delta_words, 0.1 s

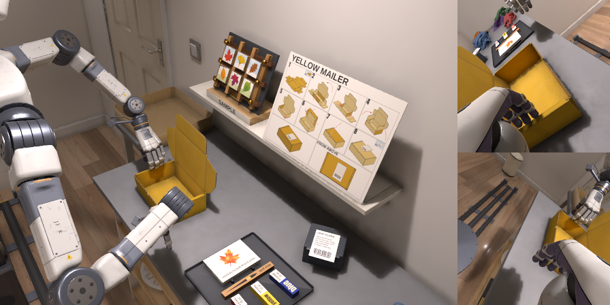R -206 941 902, 0 100 0, -51 0 86, 86, tips 15 -4 124, 21 97 125, 5 98 126, -13 98 121, -27 96 107. L -315 992 1327, 2 100 -1, -56 2 83, 49, tips 15 -14 124, 21 -79 126, 4 -77 123, -12 -80 122, -27 -82 109. Base. Camera 1899, 0 58 81, 100 1 0

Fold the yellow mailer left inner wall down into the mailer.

R right 1 away 2 tipaway 0 open 1t499500500i500500500m500500500r500500500l499503499 L left 3 down 13 away 3 tipleft 1 open 1t500500500i499499500m500498503r500500500l500500500
